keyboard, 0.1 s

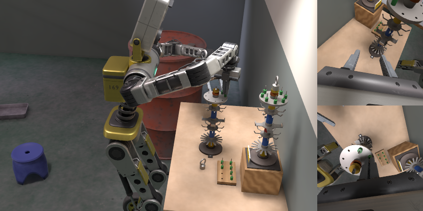R 317 864 1568, 1 100 0, 92 -1 -39, 2. L 304 957 1734, 19 68 -70, -97 0 -26, 56. Base. Camera 1205, 0 52 86, 100 -1 0

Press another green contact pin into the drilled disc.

R> f5 s1 x2
